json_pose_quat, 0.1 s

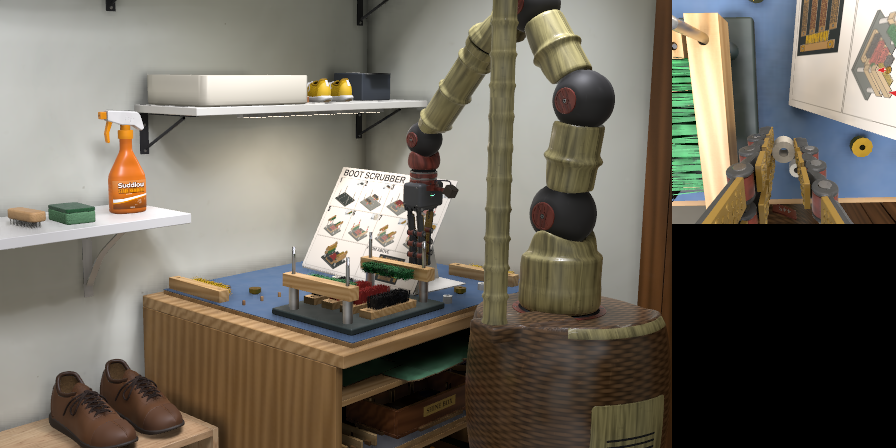R 426 96 112, 1 -1 -100, 42 -91 1, 19. Base. Camera -1406 1107 541, 91 -39 -17, -40 -92 1
{"arm": {"position": [0.426, 0.096, 0.112], "rotation": [0.004, 0.977, 0.213, 0.004], "gripper": 0.019}, "base": [0.000, 0.000, 0.000]}

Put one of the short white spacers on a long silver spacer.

{"arm": {"position": [0.453, 0.127, 0.161], "rotation": [0.003, 0.977, 0.213, 0.001], "gripper": 0.011}}
